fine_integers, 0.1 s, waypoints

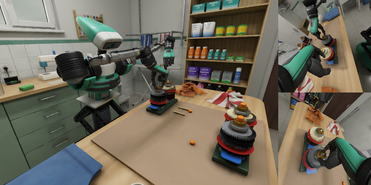R 467 -1 170, 1 -1 -100, 60 80 0, 20, tips 13 23 124, 15 70 125, 6 45 62, -10 42 56, -22 41 51. L 432 220 228, 0 0 -100, -26 96 0, 28, tips 15 -17 124, 15 -76 125, 6 -44 74, -10 -41 66, -22 -39 60. Base. Camera 734 -709 413, -46 82 -35, 88 48 -3
46692,-70,16955,9827,29667,-131,1972,1328,2283,12423,1518,6971,12514,641,4539,6239,-1040,4229,5583,-2183,4137,5083,43172,22011,22827,4174,-31109,9,2801,1526,-1705,12444,1498,-7632,12547,608,-4380,7372,-992,-4055,6592,-2153,-3931,5966,0,0,0

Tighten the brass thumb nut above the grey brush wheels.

46660,-4,16873,-768,31296,-21,1915,1368,2250,12432,1528,6913,12506,644,4458,6293,-970,4185,5606,-2139,4134,5078,43180,22021,22822,4316,-31076,-7,2792,1508,-1687,12443,1533,-7616,12547,584,-4397,7346,-998,-4056,6607,-2098,-3946,5868,14,8,-1
